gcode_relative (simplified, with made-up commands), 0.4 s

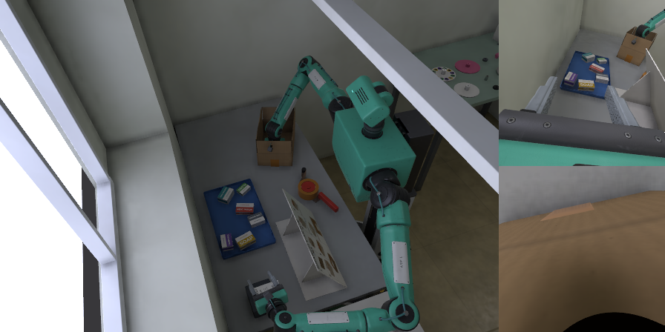R 347 -469 27, -1 0 -100, 95 -31 -1, 72. L 599 385 331, 21 -94 -26, -98 -21 -1, 70. Base. Camera 641 981 1635, -6 -66 -75, -98 19 -8

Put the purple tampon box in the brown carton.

T1 G91 G1 X-0.4 Y-0.9 Z99.1
T2 G91 G1 X-0.1 Y-0.1 Z0.1
